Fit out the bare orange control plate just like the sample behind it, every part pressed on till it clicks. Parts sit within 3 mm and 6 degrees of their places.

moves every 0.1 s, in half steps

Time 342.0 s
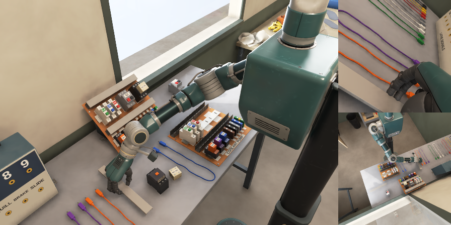C541 R457706393498600500429499429026t515523625i524564625m507564625r490540563l479539557e541636453

R572406554499530497500l501500498
R588420566498538499500m500492497r500500497l500500498
R598438573500542500500l500500498e595502589
R605466577501544498500r500501497l500500498e607512573
R603486576499546497500e613520556
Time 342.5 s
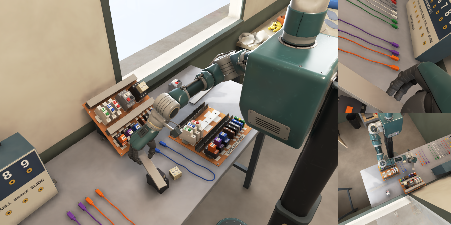C541 R479688411498600501410498457026t515523625i524563626m506564626r490540559l479540553e563635477

R603500576499546497500r500501498l500501498e620522542
R603502578501546498500e621516533
R603504578501546498500e624506528
R605504577501546498500t502517496r500501499l500501499e622498523
R603502576501546498500e623490516
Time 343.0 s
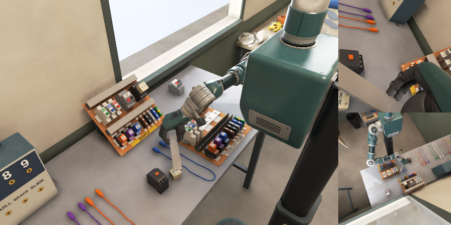C541 R506688432498600501400498497026t515523625i524563626m506564626r490541557l478541551e595638486

R603504576501546498500e620480513
R603504578501546498500r500501499e619468510
R603502578501546498500e616458507
R601504577501546498500e609448503
R601508577501546498500e602440500
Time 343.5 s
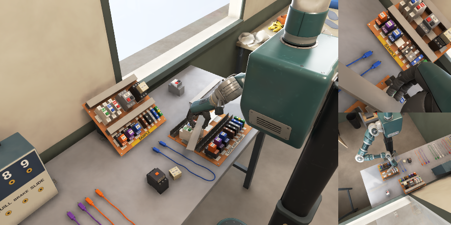C541 R533688453499600501408499538026t516523625i524563626m506564626r490543556l478542551e625629488

R596532572501542498500e589444494
R586562565501538498500e570460489
R565580549501530498500e543486485
R542580529500520500500e518506484
R519560511
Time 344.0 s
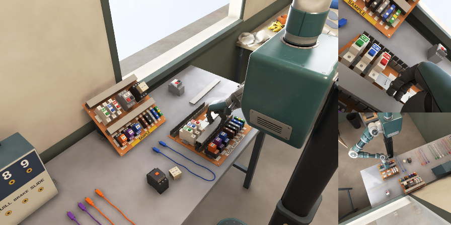C541 R553703468500600501423499564026t516523625i524563626m506564626r490543556l478542551e640622486

R506536501
R501514498
hold
hold
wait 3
R497498496
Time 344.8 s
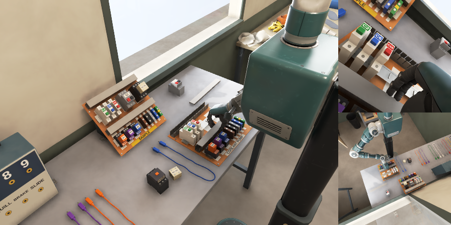C541 R554708469500600501424499565026t516523625i524563626m506564626r490543556l478542551e640624485

hold
hold
hold
R502498496510504507500
R501500494518506513500t503517496
